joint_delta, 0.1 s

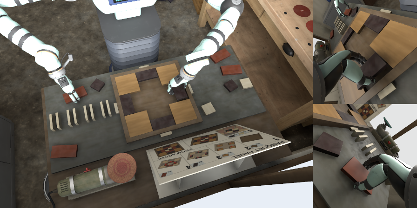R joints 22 98 -38 128 61 -42 60, 413 -350 29, 0 0 -100, 97 23 0, 49, tips 13 7 105, 20 68 105, 6 69 105. L joints 79 49 -71 89 114 -75 -17, 527 110 51, 8 26 -96, -2 97 25, 45, tips 13 -11 105, 20 -68 105, 6 -69 105. Torso joints 235. Base. Camera 913 -139 861, -39 15 -91, 29 96 3

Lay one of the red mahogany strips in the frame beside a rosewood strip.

R500500500500501500500495t500501500i500499500m500495500 L499485496469527483489485t500489499i500506500m500505499 B500500500
